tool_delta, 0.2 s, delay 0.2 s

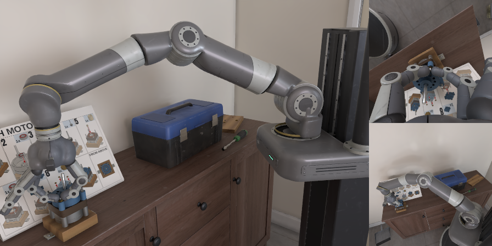R -343 441 735, 0 100 0, -96 0 -29, 2, tips 0 -14 159, 30 124 157, 0 12 161, -30 124 157. Base. Camera 555, -1 31 95, 100 3 0

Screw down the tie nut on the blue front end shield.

R500501501500500589498t500503496i500494505m500493495r500495505 B500500500
